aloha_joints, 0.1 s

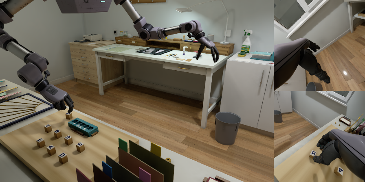R joints -48 49 113 63 -23 -14, 223 -375 91, -8 25 -96, 95 30 0, 34, tips 15 22 124, 23 71 126, 5 71 126, -11 40 66, -27 38 59. L joints 21 21 81 23 -66 -4, 592 424 208, 0 0 -100, -100 0 0, 96, tips 15 12 123, 26 -105 124, 5 -106 125, -16 -106 122, -40 -102 103. Torso joints 708. Base. Camera 1030 -847 530, -57 72 -38, 79 61 -3
[0.372, 0.375, 1.416, 0.396, -1.154, -0.061, 1.00, 0.015, 0.012, 0.123, 0.026, -0.105, 0.124, 0.005, -0.106, 0.125, -0.016, -0.106, 0.122, -0.040, -0.102, 0.103, -0.838, 0.857, 1.978, 1.103, -0.404, -0.237, 0.35, 0.015, 0.022, 0.124, 0.023, 0.071, 0.126, 0.005, 0.071, 0.126, -0.011, 0.040, 0.066, -0.027, 0.038, 0.059, 0.708, 0.000, 0.000, 0.000]

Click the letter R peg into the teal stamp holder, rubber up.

[0.372, 0.375, 1.416, 0.395, -1.154, -0.062, 1.00, 0.015, 0.012, 0.123, 0.026, -0.105, 0.124, 0.005, -0.106, 0.125, -0.016, -0.106, 0.122, -0.040, -0.102, 0.103, -0.844, 0.662, 2.027, 0.629, -0.472, -0.077, 0.35, 0.015, 0.022, 0.124, 0.023, 0.071, 0.126, 0.005, 0.071, 0.126, -0.012, 0.040, 0.065, -0.027, 0.038, 0.059, 0.708, 0.000, 0.000, 0.000]
